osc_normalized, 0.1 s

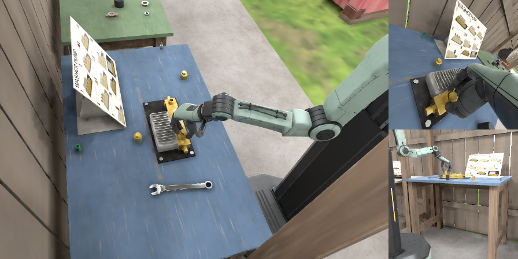R 541 -225 933, -1 0 -100, 57 -82 0, 25, tips 19 32 149, 31 77 149, 8 76 150, -14 52 67. Base. Camera 788 372 1817, -26 -54 -80, -95 30 11

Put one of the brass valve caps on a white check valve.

[0.000, 0.000, 0.000, 0.002, -0.004, -0.194, 0.83, 0.000, 0.000, 0.000, 0.000, 0.000, 0.000, 0.000, 0.000, 0.000, 0.000, 0.000, 0.000, 0.000, 0.000, 0.000]
